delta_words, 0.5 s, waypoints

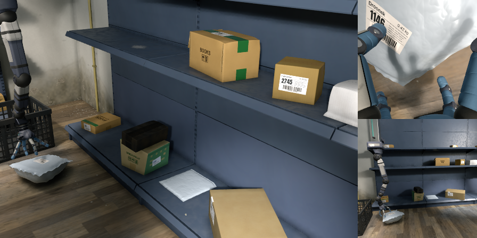R -893 1083 2086, 25 94 -23, -69 34 64, 124, tips 0 -70 147, 112 0 131, 0 69 147, -112 0 131. Base. Camera 1217, 0 38 93, 100 -1 0

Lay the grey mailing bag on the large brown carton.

R left 2 down 32 away 1 tipaway 0 open 1t500500500i503500497m500501500r497500497 B500500500
